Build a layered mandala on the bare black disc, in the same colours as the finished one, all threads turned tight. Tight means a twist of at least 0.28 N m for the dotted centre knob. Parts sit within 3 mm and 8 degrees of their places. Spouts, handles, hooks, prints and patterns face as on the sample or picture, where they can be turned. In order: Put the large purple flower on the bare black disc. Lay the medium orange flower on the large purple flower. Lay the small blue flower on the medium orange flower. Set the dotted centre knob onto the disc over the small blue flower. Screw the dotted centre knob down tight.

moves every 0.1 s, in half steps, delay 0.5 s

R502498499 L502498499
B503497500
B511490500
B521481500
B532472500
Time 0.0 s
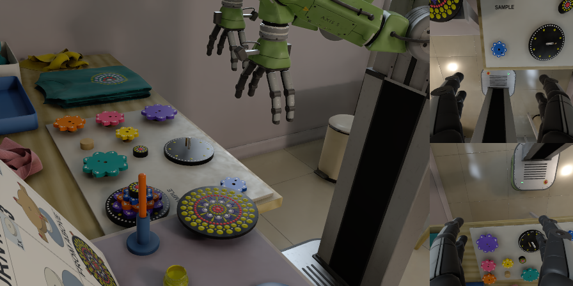C528 R512586544500600500550500413126t518426647i518574647m482574647r482426647e584550534 L532586461500600500450500587126t518574647i518426647m482426647r482574647e607538452

B540465500
B545459500
R492504501 L492504501 B547457500
B547458500
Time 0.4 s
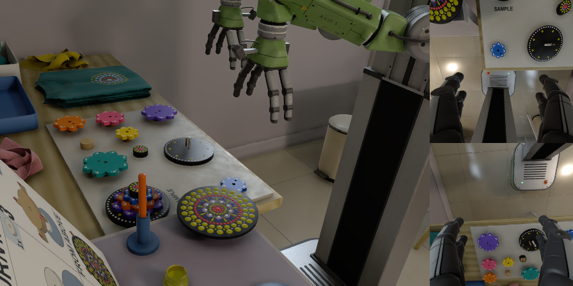C528 R510585545499600500550500413126t518426647i518574647m482574647r482426647e582550535 L530585461500600500450500587126t518574647i518426647m482426647r482574647e604538452

B543462500
B537467500
B528475500
B518484500
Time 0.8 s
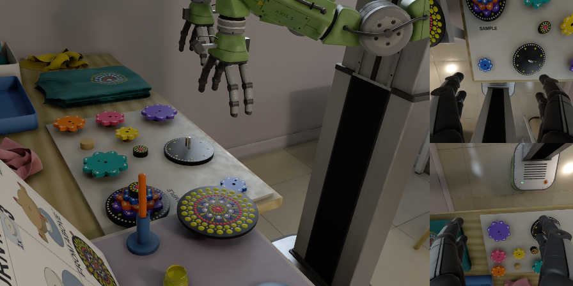C528 R487586550500600500550500413126t518426647i518574647m482574647r482426647e561550539 L506586466500600500450500587126t518574647i518426647m482426647r482574647e584538457

B508493500
hold
hold
hold
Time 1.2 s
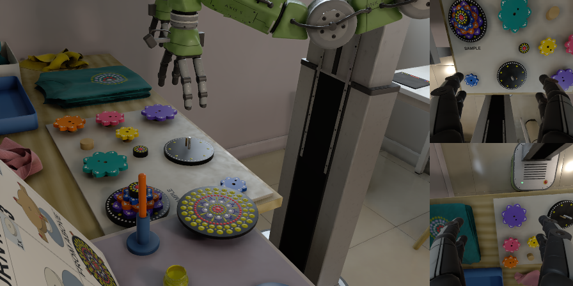C528 R463586555500600500550500413126t518426647i518574647m482574647r482426647e538549544 L483586471501600500450500587126t518574647i518426647m482426647r482574647e561538462

L498500501
hold
hold
hold
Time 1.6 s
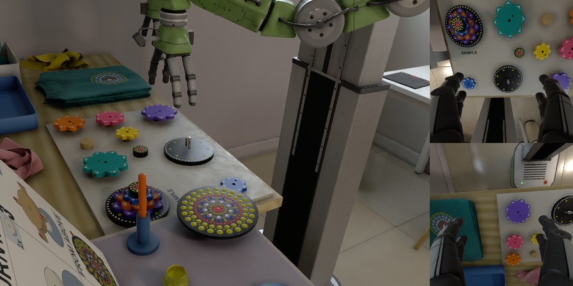C528 R460586555500600500550500413126t518426647i518574647m482574647r482426647e532549545 L479586472500600500450500587126t518574647i518426647m482426647r482574647e555538463

R504498500
hold
hold
R495510489500486500500t500505500i500495500m500495500r500505500 L501500488500498500500
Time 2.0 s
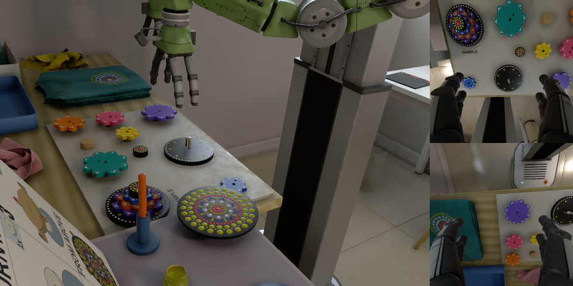C528 R460586555500600500550500413126t518426647i518574647m482574647r482426647e532550545 L479586472500600500450500587126t518574647i518426647m482426647r482574647e554538463

R484524479500468500500t500511500i500489500m500489500r500511500e493504503 L498500472500494500500
R472542462500450500500t500511500i500489500m500489500r500511500e489504505 L499500448500492500500
R466556448500436500500t500509499i500490499m500490499r500510499e485510505 L500500426500490500500
R474570442499430503500t500500501i500495501m500495501r500505501 L505500408500488500500
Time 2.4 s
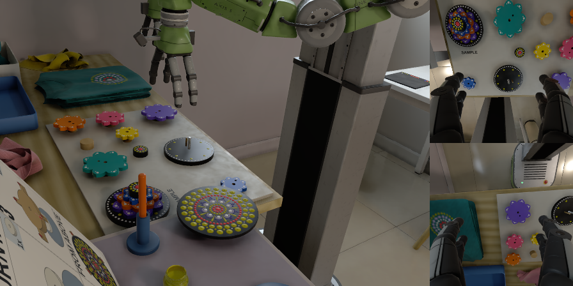C528 R460586555500600500550500413126t518426647i518574647m482574647r482426647e532550545 L479586472500600500450500587126t518574647i518426647m482426647r482574647e554538463

R488580444499428503500t500513502i500477502m500477502r500523502 L511500397500488500500
R510584454499428503500t500499500i500499500m500499500r500501500 L516500394498488501500
R528582465499428503500t500500498 L522502398498488501500
R546576481499428503500t500497498 L526500403498488501500
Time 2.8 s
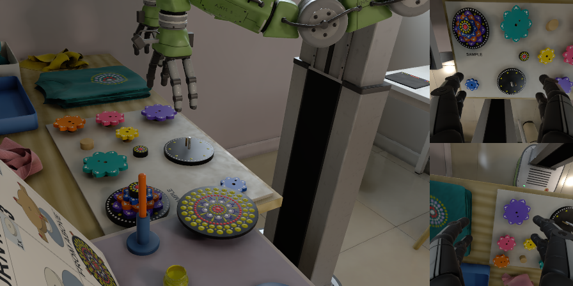C528 R456592550501600500571500429108t518438647i518562647m482562647r482438647e530550546 L479586464500600500446500584126t518574647i518426647m482426647r482574647e554537462

R553566491498430501500 L533500406498488501500
R546548499498442501500 L536500409497486499500
R531532501499458503500 L541502411497488499500
R519516503501478502500 L546502416498488501500
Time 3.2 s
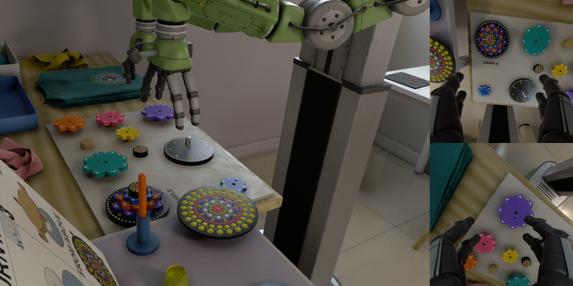C528 R454609539501600500596500474092t518443648i518551648m482551648r482449648e529555546 L481586443500600501439500579126t518574647i518426647m482426647r482574647e555537457

R507504501500492500500 L552502420500488500500
L557502422499488498500
L563502426499488498500
L569502430497488499500
